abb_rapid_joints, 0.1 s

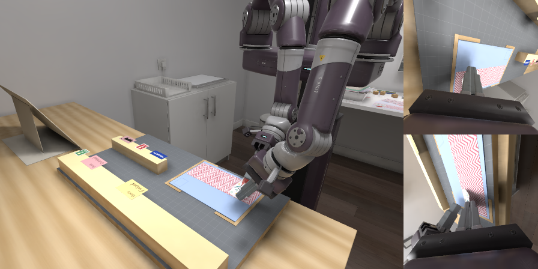R joints -51 48 69 56 53 -44 -97, 420 58 55, 74 3 -67, -67 -3 -75, 0. L joints 2 65 28 68 -111 -35 -62, 499 85 55, 8 -53 -84, 5 -84 54, 0. Torso joints 844. Base. Camera 923 337 438, -66 -62 -42, -69 72 2
T_ROB_R: MoveAbsJ [-51.3,47.9,69.5,56.4,53.3,-44.3,-96.7], vmax, fine, tool0;
T_ROB_R: g_MoveTo 0.3;
T_ROB_L: MoveAbsJ [2.1,65.4,27.9,68.3,-111.0,-35.1,-61.6], vmax, fine, tool0;
T_ROB_L: g_MoveTo 0.0;
Set_torso [844.5];
Set_base [0.0,0.0,0.0];

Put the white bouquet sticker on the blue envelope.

T_ROB_R: MoveAbsJ [-51.5,50.5,69.1,54.7,52.9,-44.6,-96.0], vmax, fine, tool0;
T_ROB_R: g_MoveTo 0.0;
T_ROB_L: MoveAbsJ [0.1,66.5,29.0,67.1,-107.8,-34.3,-63.0], vmax, fine, tool0;
Set_base [0.0,0.2,0.0];
